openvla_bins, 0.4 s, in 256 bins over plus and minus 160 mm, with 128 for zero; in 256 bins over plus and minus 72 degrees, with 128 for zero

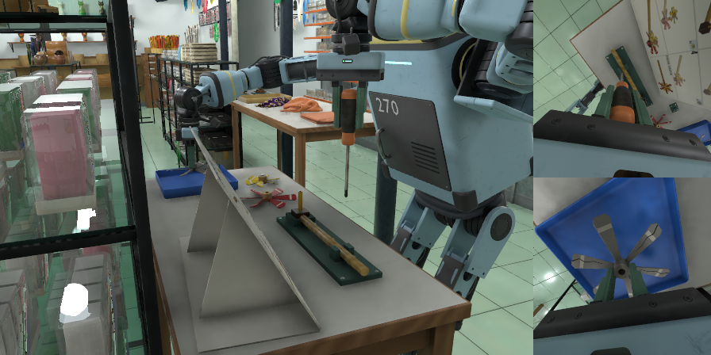R -241 -46 1427, 1 96 28, 14 27 -95, 25. L 149 -102 804, 2 96 27, -91 -10 39, 29. Base. Camera 432, -2 -96 -29

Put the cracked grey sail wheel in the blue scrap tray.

128 149 135 128 128 128 1 128 128 128 128 128 128 0 128 128 128
